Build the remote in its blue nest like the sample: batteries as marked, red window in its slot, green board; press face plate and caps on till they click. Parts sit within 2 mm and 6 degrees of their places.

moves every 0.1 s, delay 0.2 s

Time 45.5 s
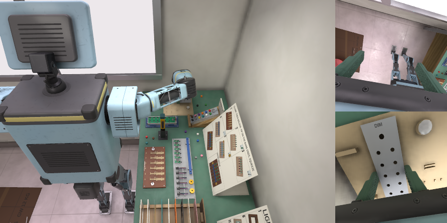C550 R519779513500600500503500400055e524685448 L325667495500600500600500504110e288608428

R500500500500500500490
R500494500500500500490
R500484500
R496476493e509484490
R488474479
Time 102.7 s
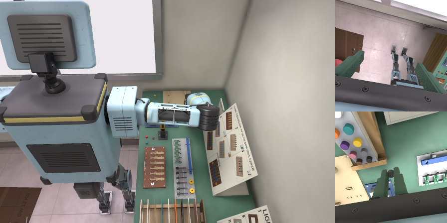C550 R533766458500600500503500400013e542670397 L325668495500600500600500504110e288608428

R461500526
R450500506
R446499492
R445500486
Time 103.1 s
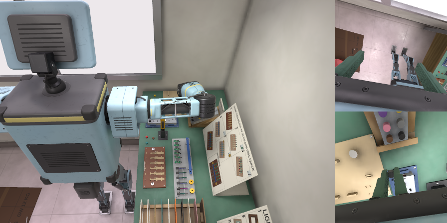C550 R520766473500600500503500400013e541674411 L325668495500600500600500504110e288608428

R445501484
R446501485
R450502486
R456503487e494506525
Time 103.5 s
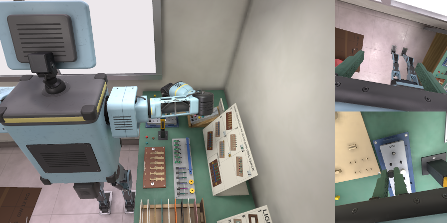C550 R496766467500600501503500400013e539676417 L325667494500600500600500504110e288608428

R469505490e494506521
R482506495
R491504498
R497502499
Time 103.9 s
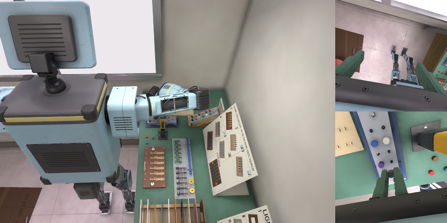C550 R479767462500600500503500400013e537679425 L325668495500600500600500504110e288608428

hold
hold
hold
R500506500
R500512500
